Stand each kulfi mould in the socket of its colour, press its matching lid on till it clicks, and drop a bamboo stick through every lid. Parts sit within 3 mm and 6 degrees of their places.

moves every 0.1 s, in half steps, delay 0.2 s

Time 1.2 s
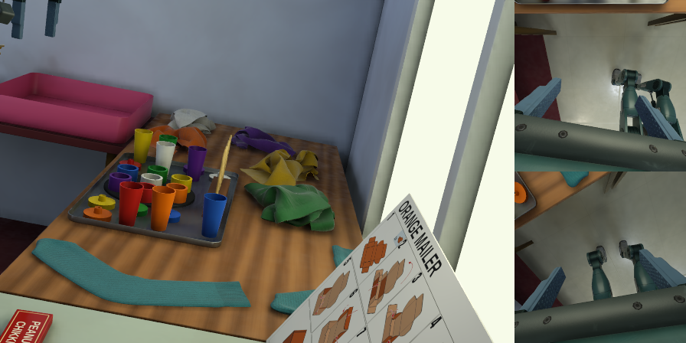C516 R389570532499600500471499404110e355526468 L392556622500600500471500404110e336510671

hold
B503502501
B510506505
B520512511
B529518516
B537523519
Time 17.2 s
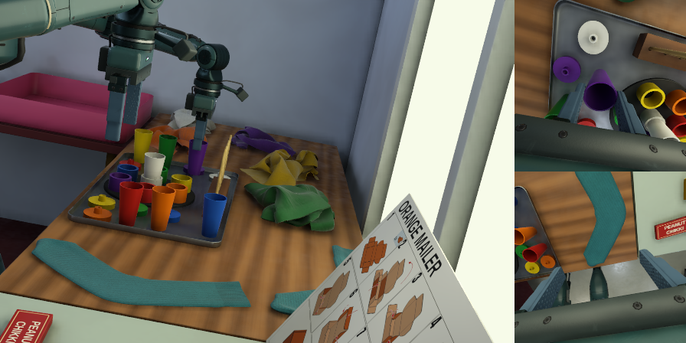C516 R457570515499600500495500400110e414532458 L483605657500600500495500400044e419547698

L446446438
L439454428
L438460426e511482494
L437464423e518484488
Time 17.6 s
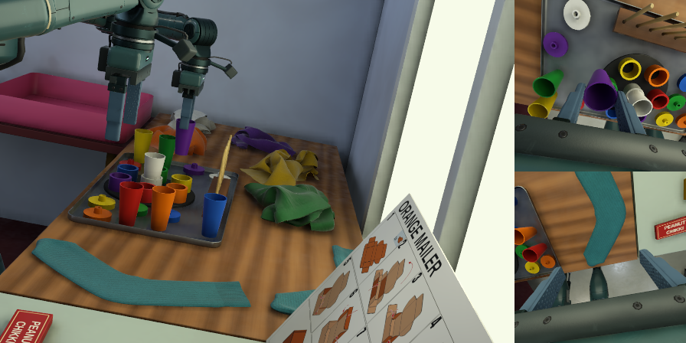C516 R457570515499600500495500400110e414532458 L472592645500600500495500400044e419544699

L435470422
L435476424
L435486424
L439508428
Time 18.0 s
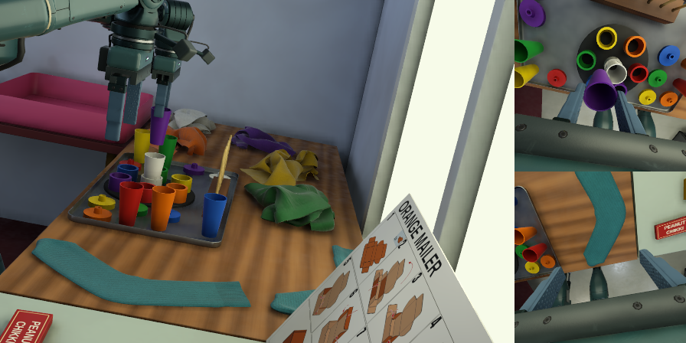C516 R457570515499600500495500400110e414532458 L457585628501600500495500400044e424541695

L449534437
L470558463501500503500
L489568489
L498556499500500500500
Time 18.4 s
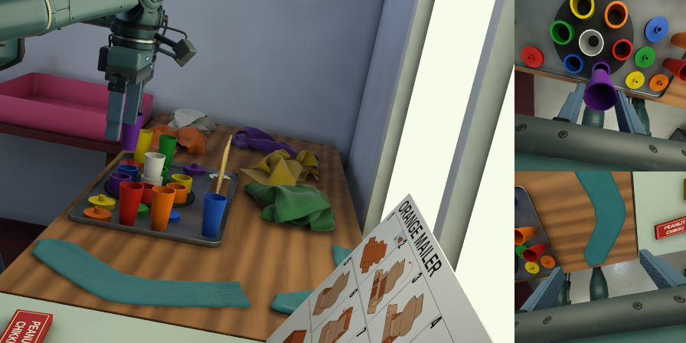C516 R457570515499600500495500400110e414532458 L447592615500600500495500400044e431545689

L499534502
L500514500
L500504500
hold
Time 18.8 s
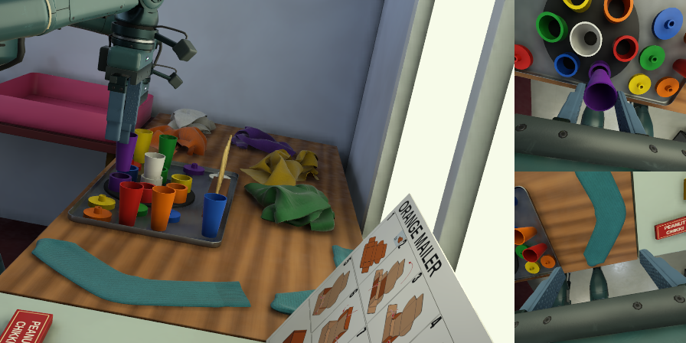C516 R457570515499600500495500400110e414532458 L447600615500600500495500400044e430549689

hold
L500512500
L500524500
L501538503
L501546503
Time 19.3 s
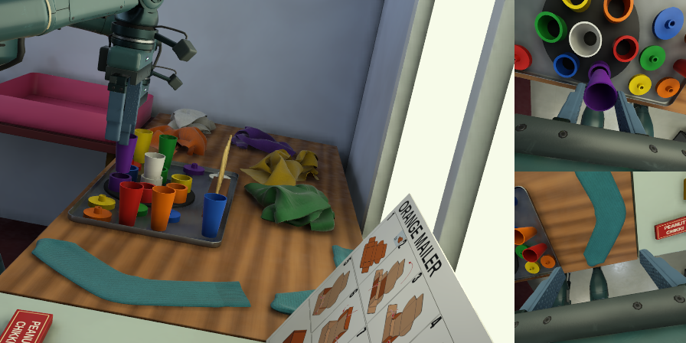C516 R457570515499600500495500400110e414532458 L447602615500600500495500400044e429550689

L500538500
L500522500e500500500
L500510500e500496500
hold
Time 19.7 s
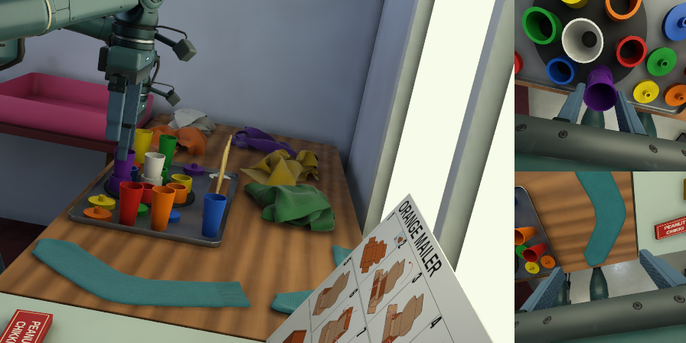C516 R457570515499600500495500400110e414532458 L447610615500600500495500400044e429553689

hold
hold
L500500500500500500511
L500496500
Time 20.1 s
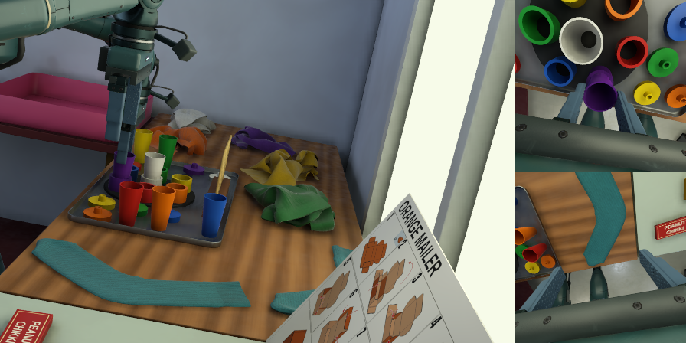C516 R457570515499600500495500400110e414532458 L447611615500600500495500400044e429553689

L500480500
L501460503
L506444518
L511436540
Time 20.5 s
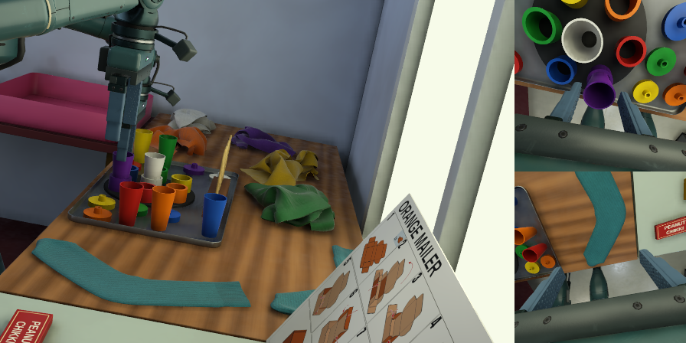C516 R457570515499600500495500400110e414532458 L447606616500600500495500400055e429551689

L521454568
L529480591
L531496600
L530504602
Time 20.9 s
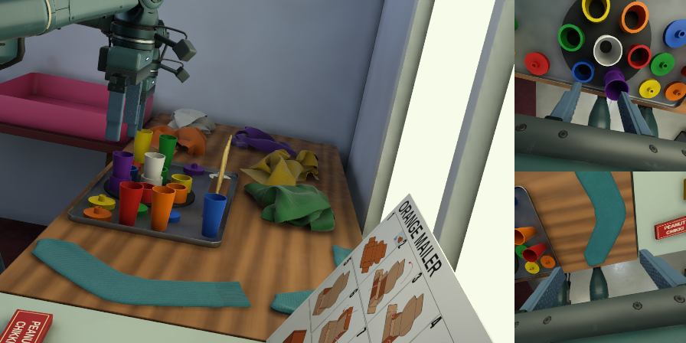C516 R457570515499600500495500400110e414532458 L451597629500600500495500400055e419545698

L530510602500500500500
L531514600
L532516598
L532518598501500498500
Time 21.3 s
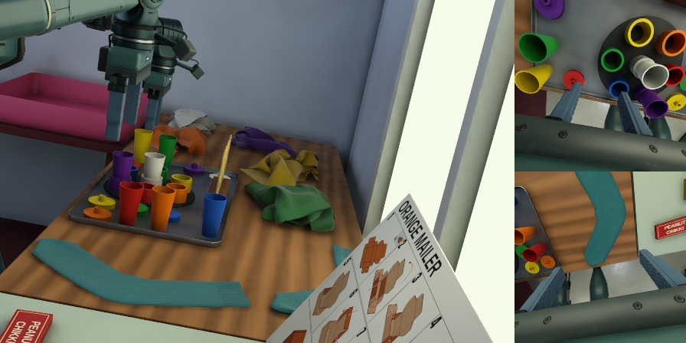C516 R457570515499600500495500400110e414532458 L458599652499600500495500400055e405543706

L527518590
L522518575
L515518552
L507516529
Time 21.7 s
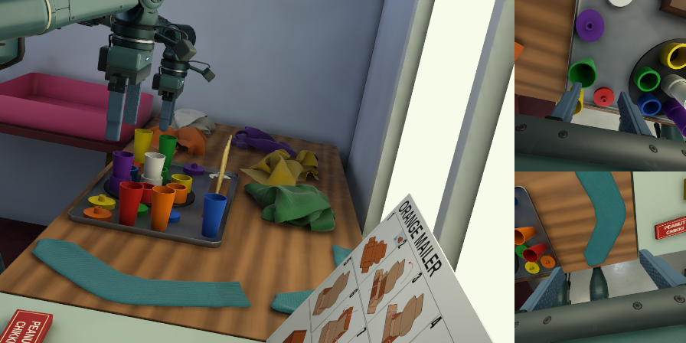C516 R457570515499600500495500400110e414532458 L464603671500600500495500400055e399542709

L503508512
hold
hold
hold
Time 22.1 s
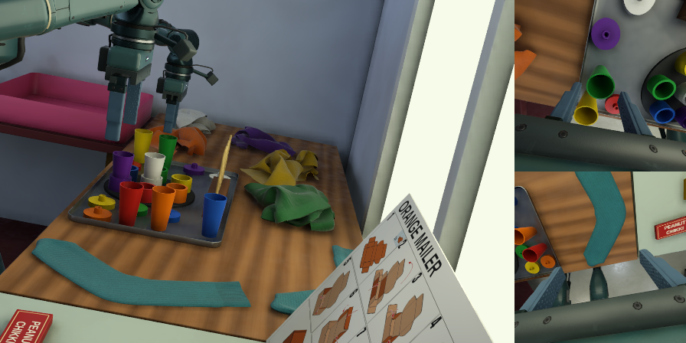C516 R457570515499600500495500400110e414532458 L465605675500600500495500400055e398542709

L501512498
L501524498
L500530500
L500530500
L500524500
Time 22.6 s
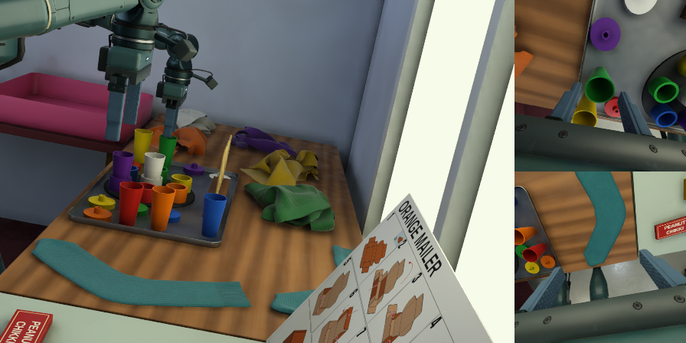C516 R457570515499600500495500400110e414532458 L465609675500600500495500400055e398543709

L498514499
L500506500
hold
hold
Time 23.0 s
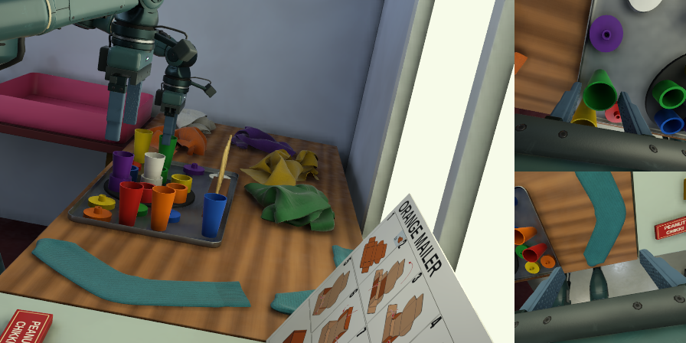C516 R457570515499600500495500400110e414532458 L465613675500600500495500400055e399544709

hold
L500500500500500500487
hold
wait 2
L501492494
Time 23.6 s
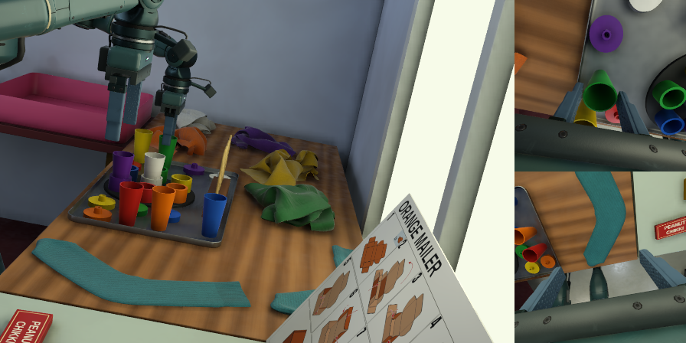C516 R457570515499600500495500400110e414532458 L465613675500600500495500400045e399544709

L500476485
L498462464e512492497
L497454436e528490490
L499454415
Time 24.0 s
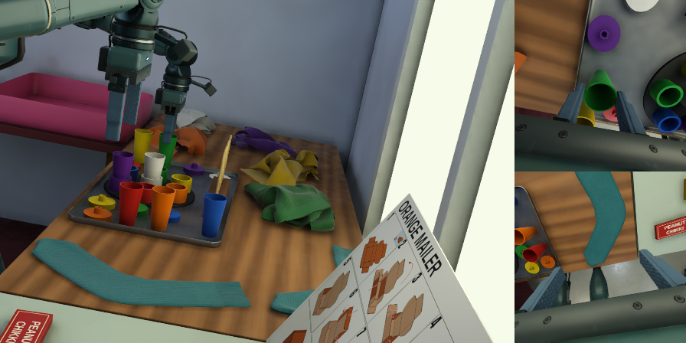C516 R457570515499600500495500400110e414532458 L465609672500600500495500400045e400543708

L498460403
L498470403
L497484410
L499498432
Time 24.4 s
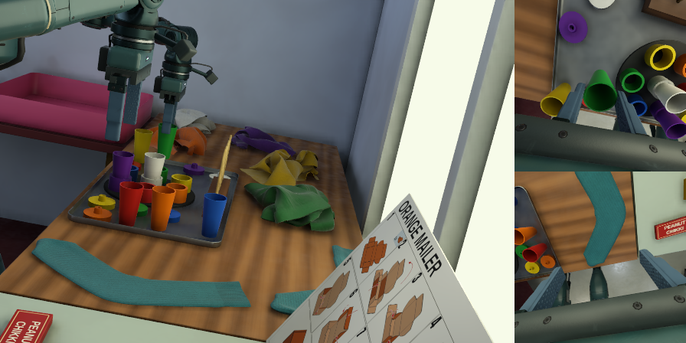C516 R457570515499600500495500400110e414532458 L465600653500600500495500400045e410544704

L499510462
L498514484
hold
hold
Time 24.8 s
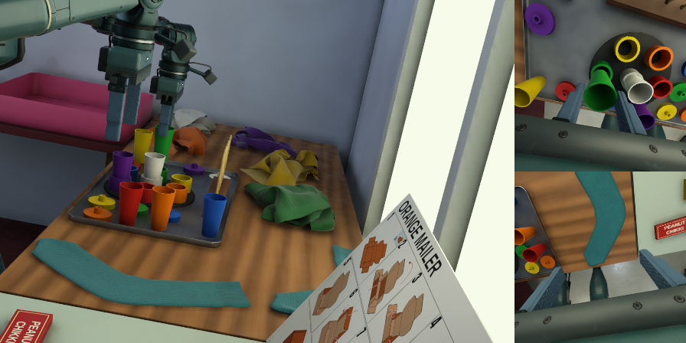C516 R457570515499600500495500400110e414532458 L464600641500600500495500400045e417545700

hold
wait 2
L501500503
hold
L502500501
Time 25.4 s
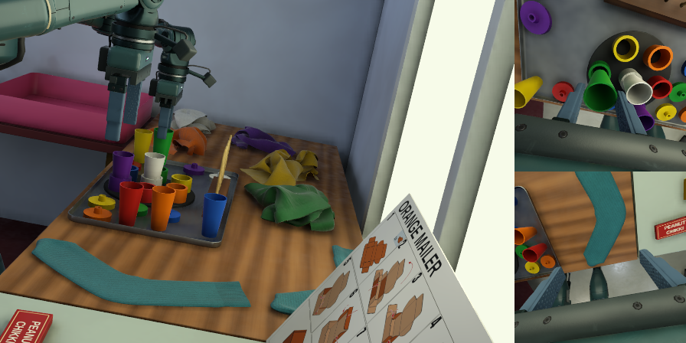C516 R457570515499600500495500400110e414532458 L464600641500600500495500400045e416545700

hold
hold
L498512499
L499524497
L501538498
